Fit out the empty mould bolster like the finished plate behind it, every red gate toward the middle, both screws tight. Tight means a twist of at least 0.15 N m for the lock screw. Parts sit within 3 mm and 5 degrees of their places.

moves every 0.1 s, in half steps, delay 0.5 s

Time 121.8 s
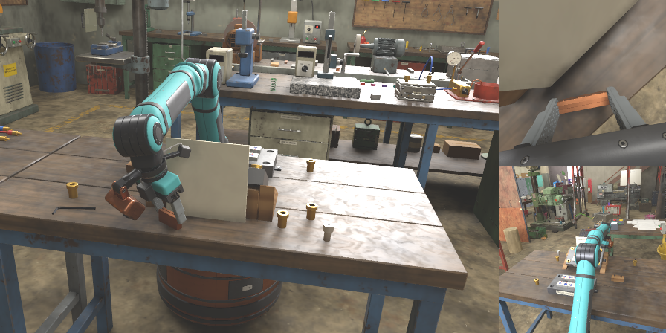C521 R462630482524593528575501434065

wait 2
R498466503
R491434506
R465398515500500500500
R433384527
R395406545
R369438561501498498500
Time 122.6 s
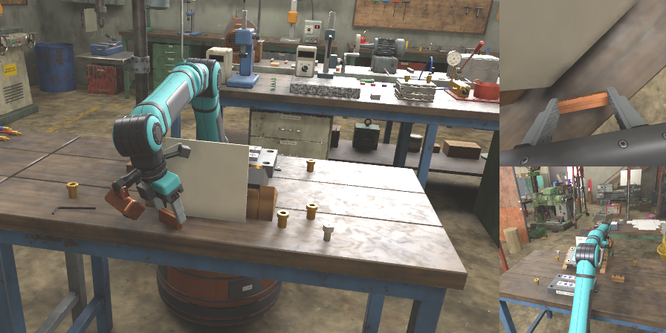C521 R462630482524593528575500434065

R364466587500494500500
R374480611500490500500
R404484638499486502500
R437488658499482502500
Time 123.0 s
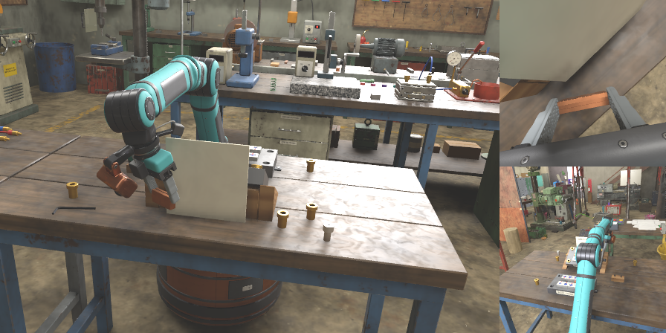C521 R456616484524593528575500434065

R475490669499478502500
R507494671499474502500
R535494669499474502500
R559494663501474503500
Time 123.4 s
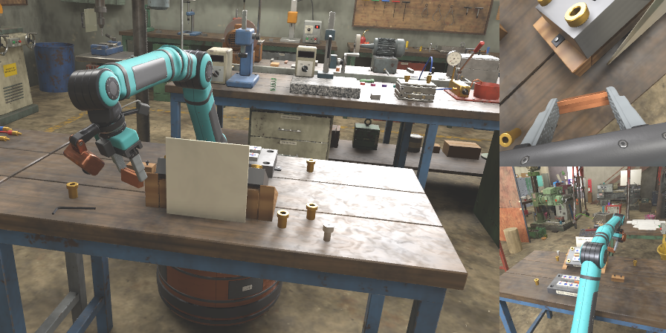C521 R437610495524593528577499436065

R584494651501474503500
R602494639500476500500
R622492624500478500500
R636492609500480500500
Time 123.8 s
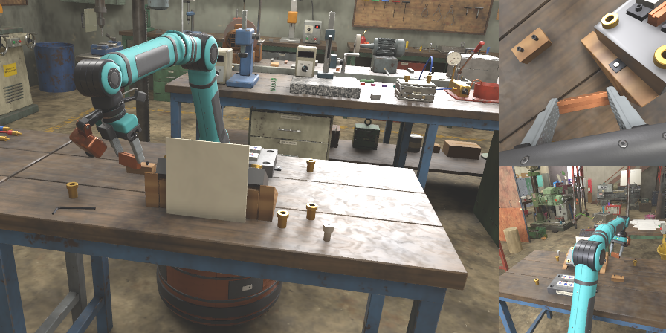C521 R430609524520593530584499446065

R646490594500482500500
R653490584501482498500
R656490579501484498500
R658490578501484498500
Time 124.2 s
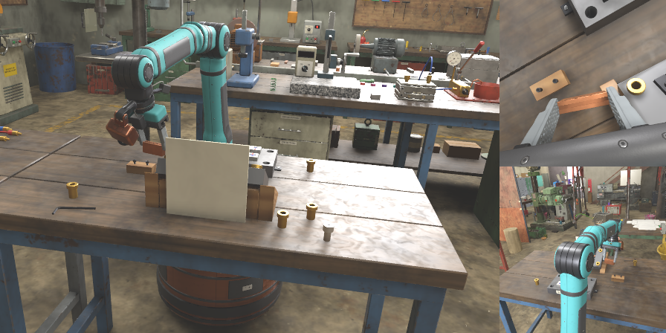C521 R443609548515593533591500459065

R656490577501484498500
R653490574501484498500
R640492568501486498500
R623496561501488498500
